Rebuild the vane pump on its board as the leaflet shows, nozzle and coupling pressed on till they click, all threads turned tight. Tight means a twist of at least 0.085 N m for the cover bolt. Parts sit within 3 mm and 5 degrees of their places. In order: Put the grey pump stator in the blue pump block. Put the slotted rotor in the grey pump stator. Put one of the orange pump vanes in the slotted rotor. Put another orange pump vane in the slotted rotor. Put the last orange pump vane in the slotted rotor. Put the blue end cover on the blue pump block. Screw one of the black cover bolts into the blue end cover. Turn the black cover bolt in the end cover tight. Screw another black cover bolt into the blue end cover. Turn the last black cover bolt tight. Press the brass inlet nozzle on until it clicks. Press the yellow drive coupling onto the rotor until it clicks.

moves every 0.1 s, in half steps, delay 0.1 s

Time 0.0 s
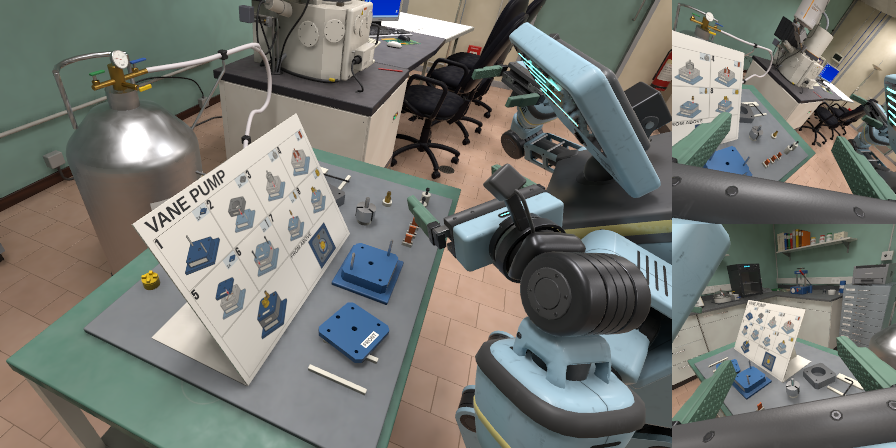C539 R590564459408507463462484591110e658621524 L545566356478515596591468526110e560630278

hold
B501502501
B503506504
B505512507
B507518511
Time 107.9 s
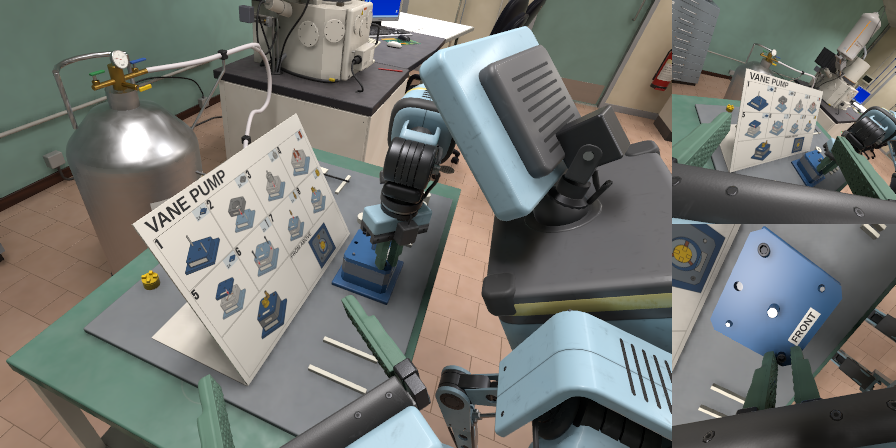C539 R535626380499600499588501548016e568561449 L495566293460516590585468543110e544628230

R500498500501388502500
R502500499501388502500
R500500500500388500500
R500500500500390500500
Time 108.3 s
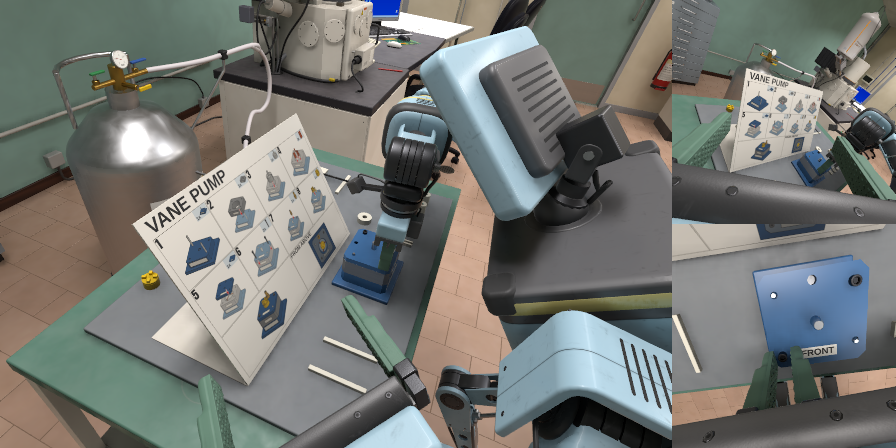C539 R535626380499600500522500598016e563572452 L496566293460515590585468543110e544628230

R500500500501394502500e493518501
R500500500501396502500e497508500
R500500500500394500500
R500500500500392500500
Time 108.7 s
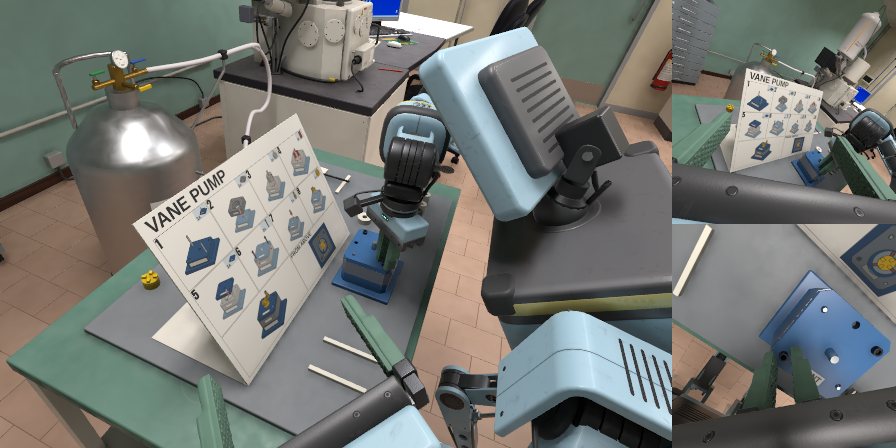C539 R534626380499600500445500583016e561577452 L495566293460516590585468543110e544628230

R500500500501390502500e492522499
R500500500501388502500
R500500500501388502500
R499502498500388500500
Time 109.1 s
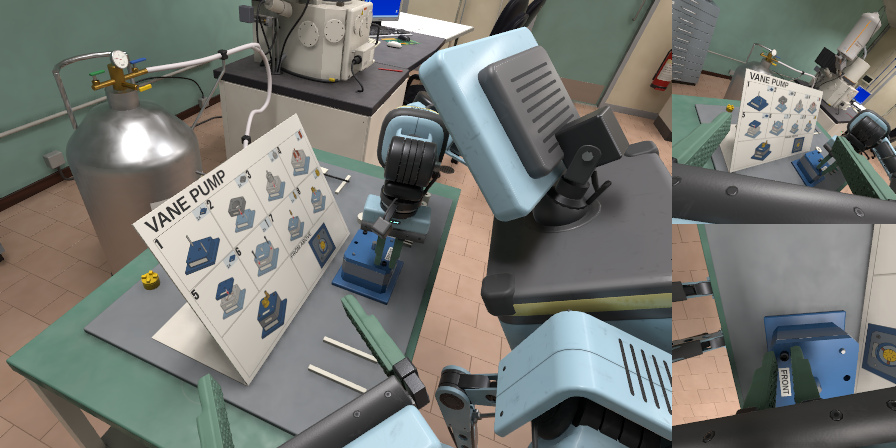C539 R534626380499600499401499514016e559582453 L495566293460515590585468543110e544628230

R499502498500388500500
R500500500501388502500e493518495
R500498500501388502500
R501500502503388500500
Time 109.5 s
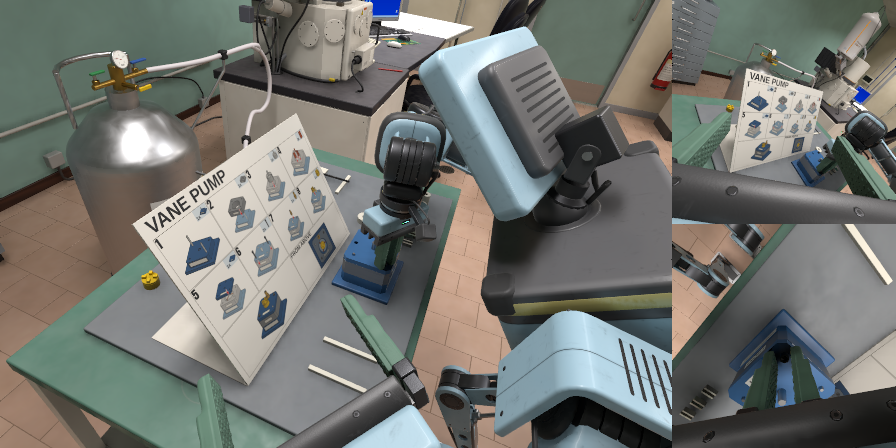C539 R534626380499600499424499435016e557588452 L495566293460515590585468543110e544628230

R500502500501388502500
R500500500501390502500e497512500
R500500500501390502500
R500498500501388502500
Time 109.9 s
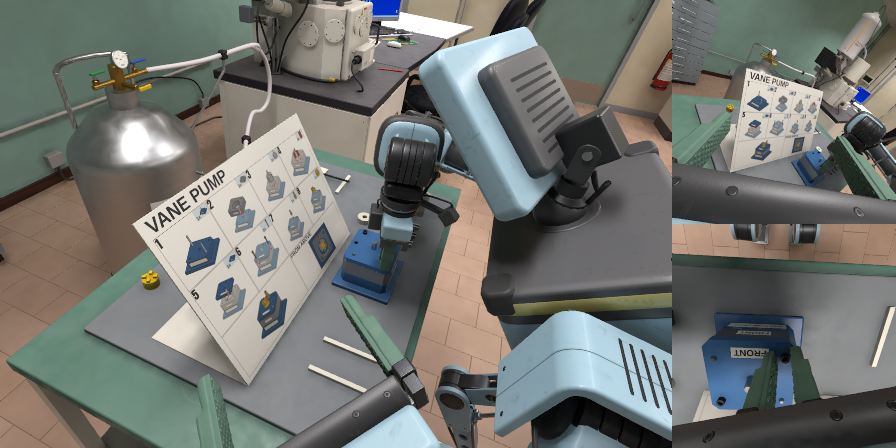C539 R534626380499600499498499400016e556592451 L495567293460516590585468543110e544628230

R500500500502390499500e501494502
R500502500503394500500
R500500500501426502500e501496502
R500500500500468500500
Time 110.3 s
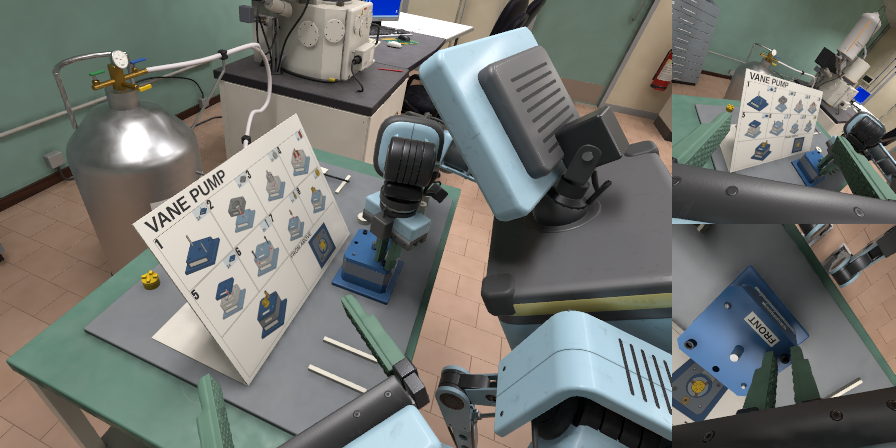C539 R534626380499600500570500428016e556593451 L495566293460515590585468543110e544628230

hold
hold
R502500499500548500484e507478502
R502500499499594498500
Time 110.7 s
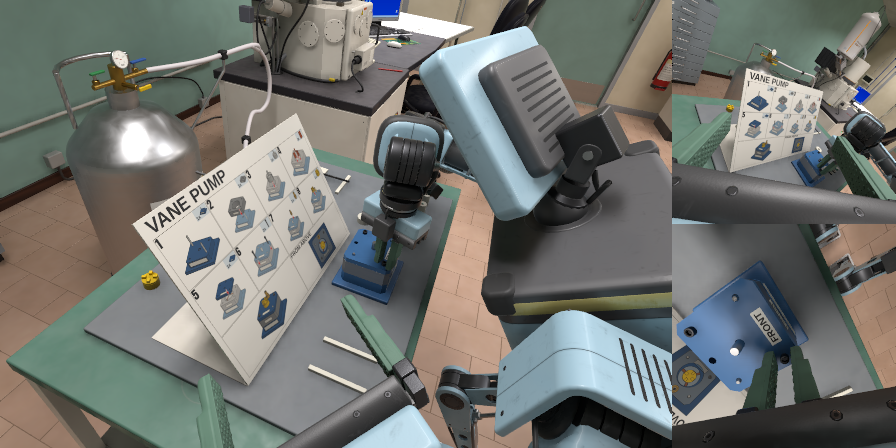C539 R534626380499600500571500430016e556592451 L495566293460516590585468543110e544628230

R500500500499610498500
R500500500499612498500e507476502
R500500500500612500500
R498500501500612500500
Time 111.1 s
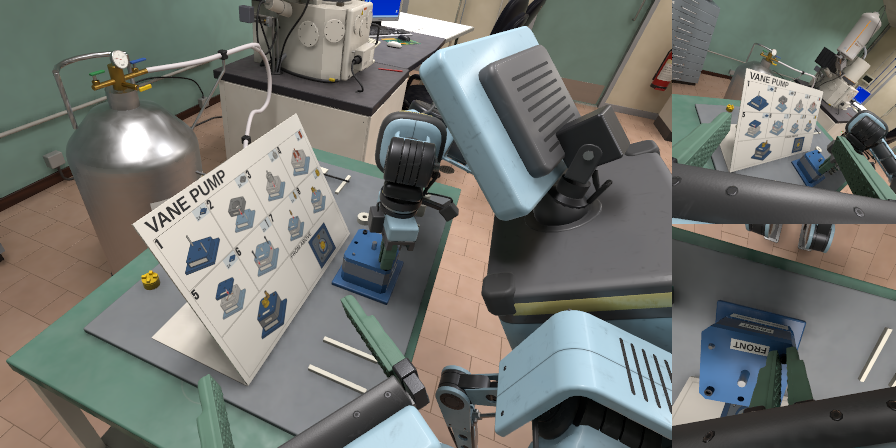C539 R534626380499600500496500400008e558587452 L495567293460516590585468543110e544628230

R498500501499612498500
R500500503499612498500e511472504
R500500503500612500500
R500500503500612500500
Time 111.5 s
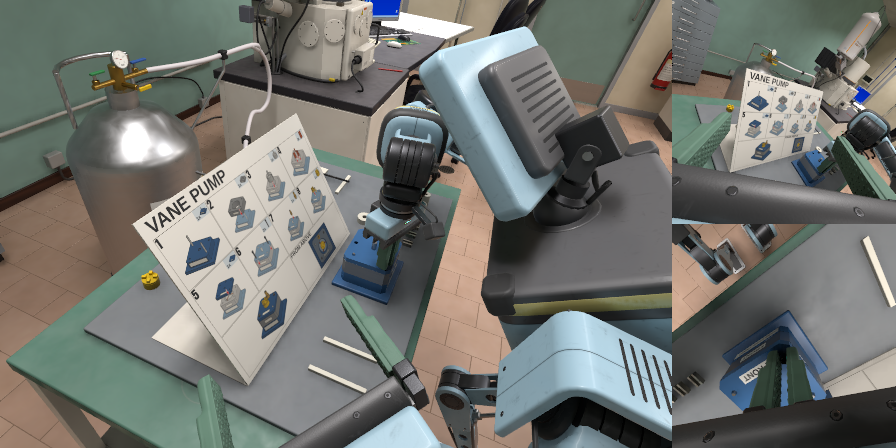C539 R534626380500600499423499436008e559581452 L495567293460515590585468543110e544628230

R500500503500612500500
R501500504500612500500e513468499
R503500503500612500500
R503500503500612497500
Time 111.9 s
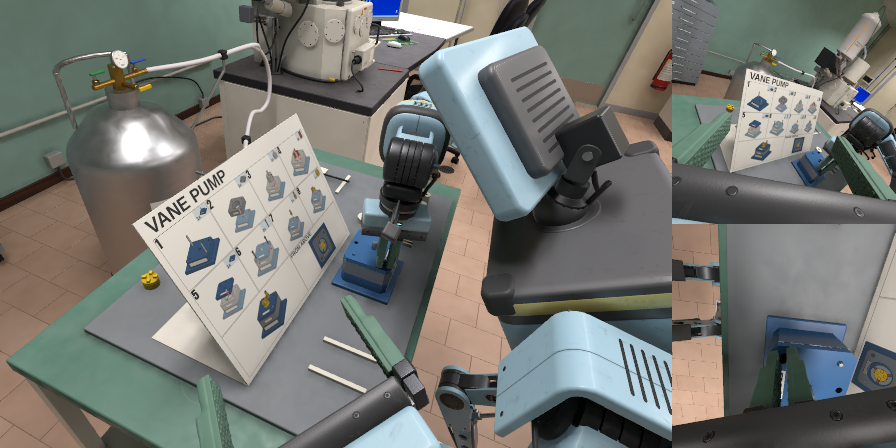C539 R534626380499600499401499516008e562575452 L495566293460515590585468543110e544628230

R503502503500612497500
R503502503500610497500e516464494
R503502503500610497500
R504502502500612497500
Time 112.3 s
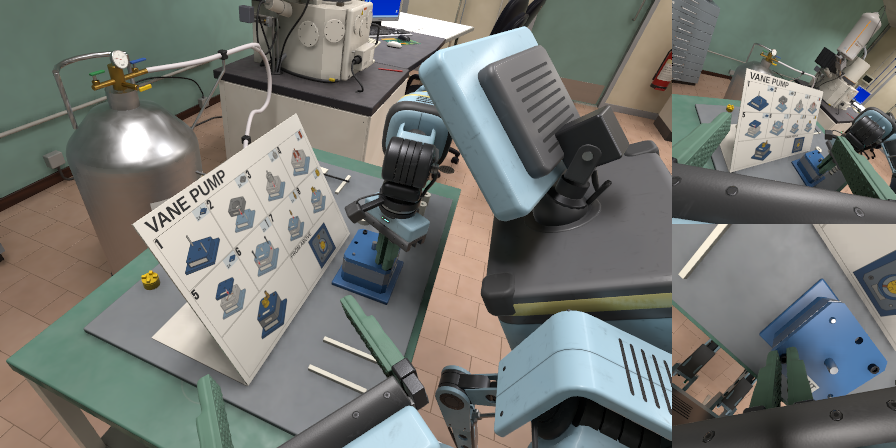C539 R534626380499600499446500584008e564569451 L495567293460515590585468543110e544628230

R504502502500612497500
R504502502500612497500
R504502502500610497500e519462486
R504502502500610497500
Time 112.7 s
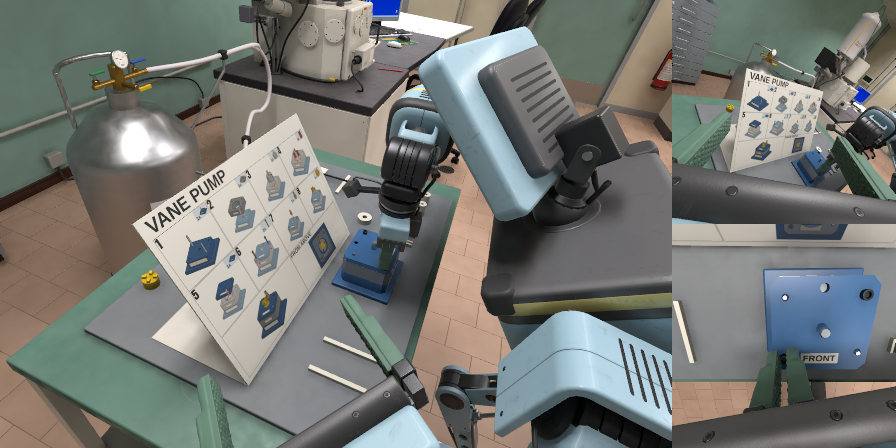C539 R534626380499600499528501596008e568562449 L495566293460515590585468543110e544628230

R506502500500612497500
R506502500500612497500
R504502499500610497500
R504504499500604497500
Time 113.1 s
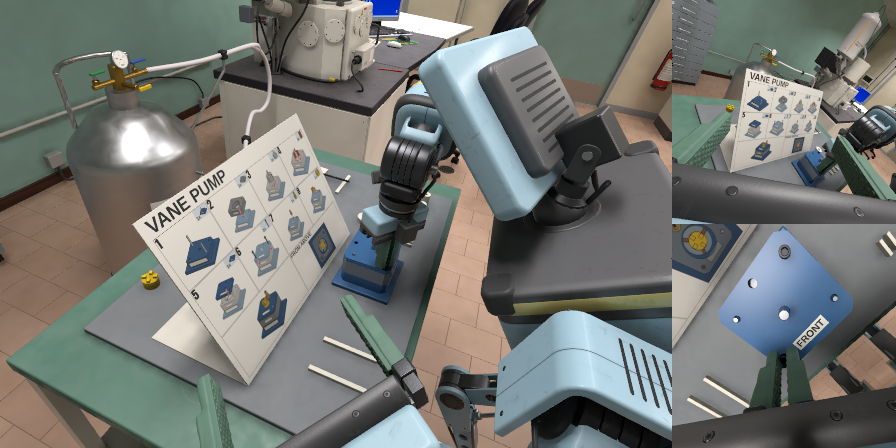C539 R534626380499600499591502542008e572553445 L495566293460516590585468543110e544628230

R503502500502564499500
R503502500502522499500
hold
hold
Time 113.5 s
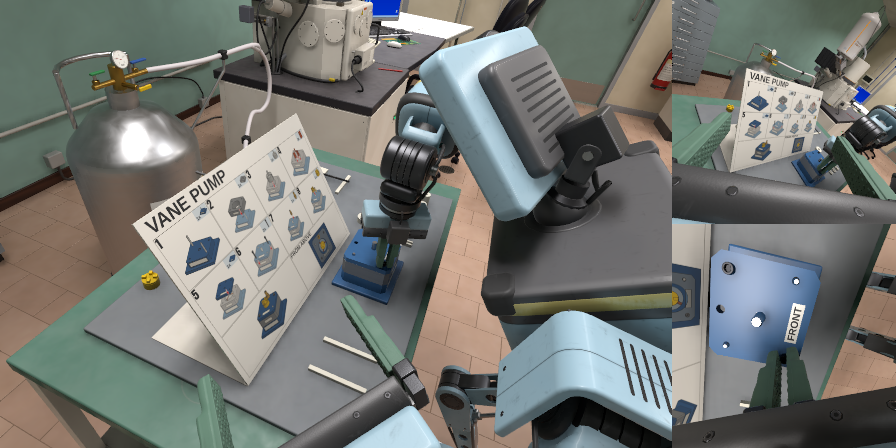C539 R534626380499600500600501504008e575549442 L495566293460515590585468543110e544628230

R503502497500452500510e468552533
R503502497500404500508e437608558
R500502503500388500500e445604546
R497500503500388500500
